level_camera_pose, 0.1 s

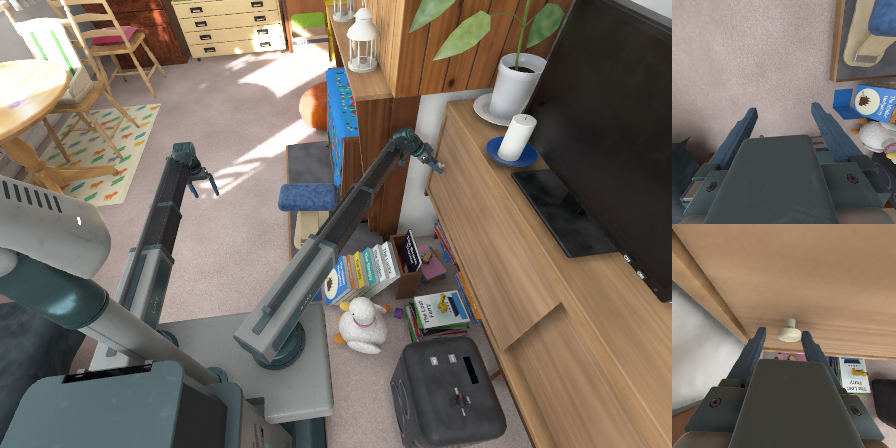R 394 911 1035, 70 71 8, 12 0 -99, 52. L -621 979 981, 0 100 0, 99 0 12, 80. Camera 1110, -4 78 63, 100 4 0
R599728509570571508512500401052 L345745495500600500599500512080

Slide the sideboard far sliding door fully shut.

R599728508570571508512500401054
